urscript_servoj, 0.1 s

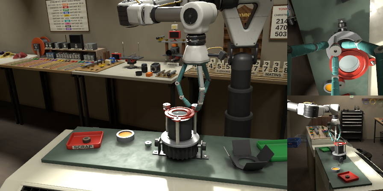R joints 77 58 -83 115 82 -89 103, 527 -271 1038, 0 0 -100, 70 -72 0, 31, tips 0 -22 199, 19 11 200, -18 11 199. Torso joints 498. Base. Camera 1385 -335 1364, -94 -12 -32, -11 99 -5
servoj([1.3487, 1.0063, -1.4487, 2.0065, 1.4322, -1.5620, 1.7936])
rq_move(210)
set_thumb([0.000, -0.022, 0.199])
set_index([0.019, 0.011, 0.200])
set_middle([-0.018, 0.011, 0.199])
set_torso([0.498])
set_base([0.000, 0.000, 0.0000])

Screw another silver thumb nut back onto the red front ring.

servoj([1.3707, 1.0074, -1.4753, 2.0033, 1.4410, -1.5511, 1.1464])
rq_move(209)
set_index([0.019, 0.011, 0.199])
set_base([0.000, 0.000, 0.0001])
